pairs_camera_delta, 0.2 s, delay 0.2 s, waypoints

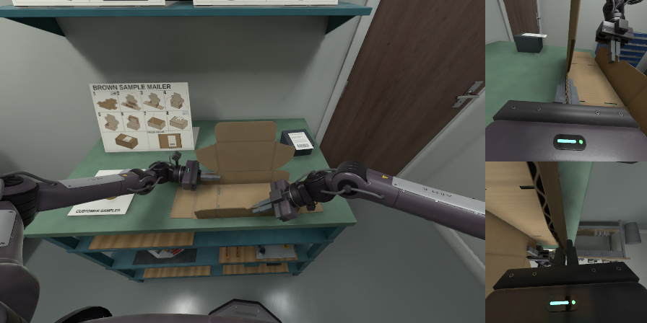R 46 154 566, -77 42 48, 5 79 -61, 3. L -97 58 673, 98 8 16, 5 72 -69, 2. Base. Head 6 46. Camera 578, 0 -69 -72

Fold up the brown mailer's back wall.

R: position x=+0 y=+0 z=+1 rotation rx=+0.2 ry=-0.2 rz=+0.2 grip=+25 | L: position x=+2 y=+0 z=+0 rotation rx=-0.4 ry=+0.3 rz=+0.1 grip=-2 | base forward=+0 left=-1 turn_left=+0.0
